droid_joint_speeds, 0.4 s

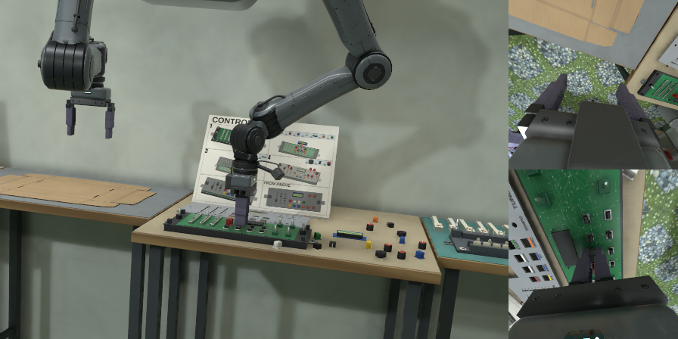R joints 33 35 -106 102 -40 -53 55, 150 -136 38, 0 0 -100, -99 12 0, 11. L joints -30 -5 10 130 5 -100 -16, 253 299 215, 0 0 -100, 0 -100 0, 94. Torso joints 657. Base. Camera -1247 -235 401, 99 5 -16, 7 -99 8

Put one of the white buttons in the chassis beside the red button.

[0.00, 0.00, 0.00, 0.00, 0.01, 0.00, 0.00, 0.72, 0.00, 0.00, 0.00, 0.00, 0.00, 0.00, 0.00, 0.00, 0.000, 0.000, 0.000, 0.000]
